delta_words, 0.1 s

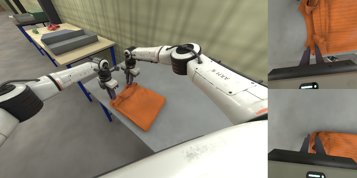R -36 505 511, -8 99 7, 79 10 -60, 21. L -143 506 363, 8 99 -8, 80 -11 -59, 19. Base. Head -17 49. Camera 1338, 0 75 66, 100 0 0

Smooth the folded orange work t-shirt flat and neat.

R right 2 up 19 near 2 tipaway 0 L right 2 up 19 near 1 tipaway 1 tipleft 1 B500500500 E500500
